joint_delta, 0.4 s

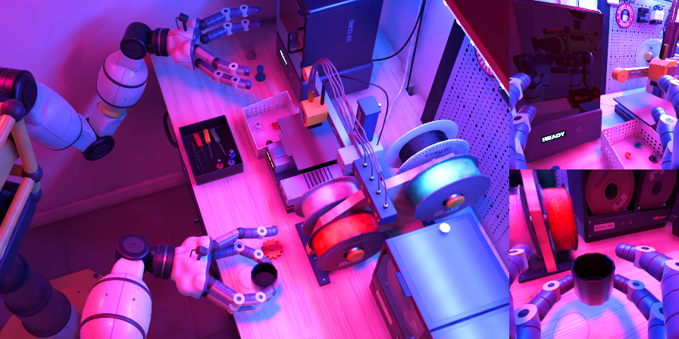R joints 98 14 -109 117 -165 87 18, 792 45 124, 95 15 -26, 15 -99 1, 138, tips 29 -117 235, 29 47 235, -29 41 235, -29 -45 236. L joints 3 17 46 141 47 -64 80, 610 685 246, 99 10 3, 10 -100 0, 202, tips 29 117 235, 29 -117 235, -29 -117 235, -29 117 235. Torso joints 586. Camera 933 -525 1622, -13 50 -86, 98 22 -3

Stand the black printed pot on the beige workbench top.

R553448368487511494650501t500500500i500500500m500488497r500510498 L500500500501500501500500i500500500m500500500r500500500
